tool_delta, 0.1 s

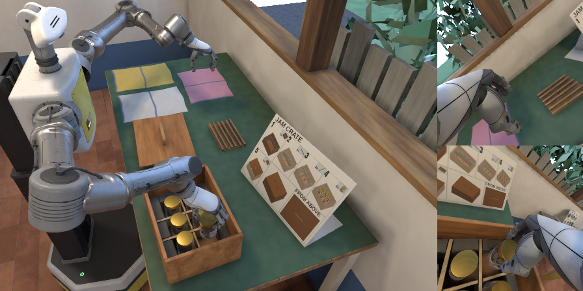R -14 880 601, 0 100 0, 97 0 -22, 49, tips 13 18 134, 26 82 135, 7 85 135, -11 77 131. L -54 752 1324, 0 100 0, -96 0 -28, 69, tips 12 -8 134, 25 -94 136, 6 -94 135, -11 -94 131. Base. Camera 1046, 2 68 73, 100 -2 0

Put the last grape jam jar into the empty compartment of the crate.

R500500507500500500485t500530493i498482496m500490498r501498500 L500500500500500500499t500501500i500500500m500500500r500500500 B500500500
